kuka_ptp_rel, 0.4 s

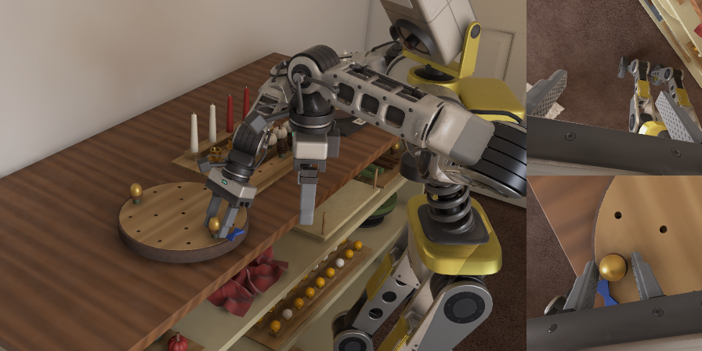R joints 70 26 -90 101 -124 64 38, 464 -6 60, 31 28 -91, 67 -74 0, 40. L joints 7 115 19 119 125 -99 35, 296 342 356, 0 0 -100, 0 -100 0, 110. Torso joints 423. Base. Camera 358 1282 914, 0 -87 -49, -100 -2 3

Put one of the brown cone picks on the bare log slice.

R: PTP_REL {A1 4.51, A2 9.11, A3 3.02, A4 10.43, A5 5.81, A6 4.10, A7 -0.89}
L: PTP_REL {A1 -0.03, A2 0.14, A3 0.12, A4 -0.13, A5 0.15, A6 -0.06, A7 -0.05}
SET_torso({t1 -1.0})
